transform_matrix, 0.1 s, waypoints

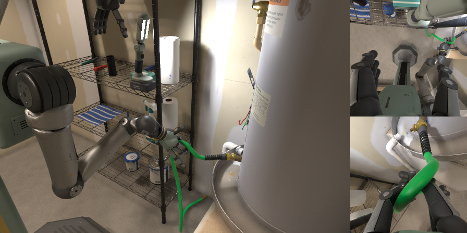R 506 -400 749, 61 -39 -69, -73 -62 -30, 0, tips 0 3 142, 23 -11 140, 0 12 149, -23 78 145. L 486 -48 1212, 0 0 -100, 0 -100 0, 126, tips 0 76 145, 23 -74 147, 0 -74 147, -23 -74 147. Camera -195 -815 1355, 73 49 -48, 55 -83 0
right matrix: 0.308 -0.728 0.613 0.506 -0.686 -0.616 -0.386 -0.400 0.659 -0.302 -0.689 0.749; gripper: 0.000; thumb: 0.000 0.003 0.142; index: 0.023 -0.011 0.140; middle: 0.000 0.012 0.149; ring: -0.023 0.078 0.145
left matrix: 1.000 -0.002 -0.004 0.486 -0.002 -1.000 0.004 -0.048 -0.004 -0.004 -1.000 1.212; gripper: 0.126; thumb: 0.000 0.076 0.145; index: 0.023 -0.074 0.147; middle: 0.000 -0.074 0.147; ring: -0.023 -0.074 0.147

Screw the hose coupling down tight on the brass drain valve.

right matrix: 0.306 -0.731 0.610 0.484 -0.645 -0.630 -0.432 -0.420 0.700 -0.261 -0.665 0.759; thumb: 0.000 0.025 0.126; index: 0.023 -0.022 0.134; middle: 0.000 -0.021 0.132
left matrix: 1.000 0.000 -0.001 0.483 0.000 -1.000 0.001 -0.045 -0.001 -0.001 -1.000 1.214
